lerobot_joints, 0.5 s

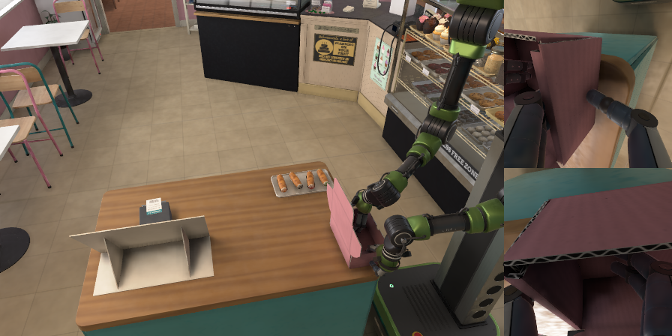R joints -34 0 77 -43 -89 -41, 455 -89 24, 35 -1 -94, 3 100 0, 55, tips 0 -36 145, 12 36 147, -12 35 146. L joints -8 -3 84 -7 -75 -80, 447 106 29, 9 -56 -83, 6 83 -55, 4, tips 0 6 140, 12 -15 146, -12 -15 146. Torso joints 781. Base. Camera 943 877 1123, -9 -78 -62, -99 15 -4
{"right_j1.pos": -34.4, "right_j2.pos": -0.2, "right_j3.pos": 76.9, "right_j4.pos": -42.6, "right_j5.pos": -89.3, "right_j6.pos": -41.1, "right_grip.pos": 44, "right_thumb_x.pos": 0.0, "right_thumb_y.pos": -36.3, "right_thumb_z.pos": 145.1, "right_index_x.pos": 11.5, "right_index_y.pos": 36.3, "right_index_z.pos": 146.8, "right_middle_x.pos": -11.5, "right_middle_y.pos": 35.3, "right_middle_z.pos": 146.4, "left_j1.pos": -8.3, "left_j2.pos": -3.4, "left_j3.pos": 83.8, "left_j4.pos": -7.2, "left_j5.pos": -75.5, "left_j6.pos": -79.9, "left_grip.pos": 3, "left_thumb_x.pos": 0.0, "left_thumb_y.pos": 6.4, "left_thumb_z.pos": 140.1, "left_index_x.pos": 11.5, "left_index_y.pos": -15.3, "left_index_z.pos": 145.6, "left_middle_x.pos": -11.5, "left_middle_y.pos": -14.7, "left_middle_z.pos": 146.0, "t1.pos": 781.5, "forward.pos": 0.0, "left.pos": 0.0, "turn_left.pos": 0.0}

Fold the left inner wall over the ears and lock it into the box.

{"right_j1.pos": -34.8, "right_j2.pos": 0.7, "right_j3.pos": 73.2, "right_j4.pos": -44.4, "right_j5.pos": -89.4, "right_j6.pos": -39.7, "right_grip.pos": 32, "right_thumb_x.pos": 0.0, "right_thumb_y.pos": -36.0, "right_thumb_z.pos": 145.2, "right_index_x.pos": 11.5, "right_index_y.pos": 16.8, "right_index_z.pos": 145.2, "right_middle_x.pos": -11.5, "right_middle_y.pos": 35.6, "right_middle_z.pos": 146.5, "left_j1.pos": -8.2, "left_j2.pos": -3.2, "left_j3.pos": 83.6, "left_j4.pos": -7.2, "left_j5.pos": -75.5, "left_j6.pos": -79.9, "left_grip.pos": 0, "left_thumb_x.pos": 0.0, "left_thumb_y.pos": -10.3, "left_thumb_z.pos": 131.9, "left_index_x.pos": 11.5, "left_index_y.pos": 3.7, "left_index_z.pos": 136.7, "left_middle_x.pos": -11.5, "left_middle_y.pos": 6.6, "left_middle_z.pos": 136.0, "t1.pos": 780.9, "forward.pos": 0.1, "left.pos": 0.1, "turn_left.pos": 0.0}
